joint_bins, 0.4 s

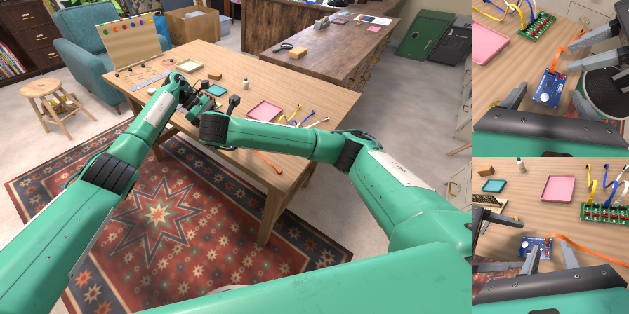R joints 65 23 -74 107 -158 111 95, 637 -111 75, 62 -36 -70, -50 -86 0, 41. L joints 66 -3 -40 38 -98 98 -88, 707 -64 50, -36 -62 -69, -86 51 -1, 89. Torso joints 529. Camera 133 -16 541, 65 -13 -75, -19 -98 0

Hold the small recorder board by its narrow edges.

128 128 128 128 128 128 128 94 118 125 124 136 126 119 131 206 128
